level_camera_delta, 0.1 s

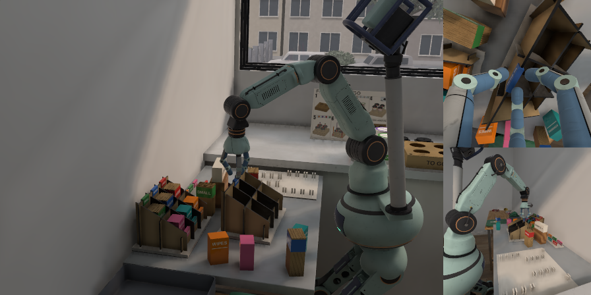R 59 563 1551, 1 99 14, 94 3 -35, 26, tips 0 -22 146, 18 11 147, -18 10 146. Base. Camera 750, 0 29 96, 100 -1 0

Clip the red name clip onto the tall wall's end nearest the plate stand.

R486490530498531504502t500500500i502500500m498501501 B500500500
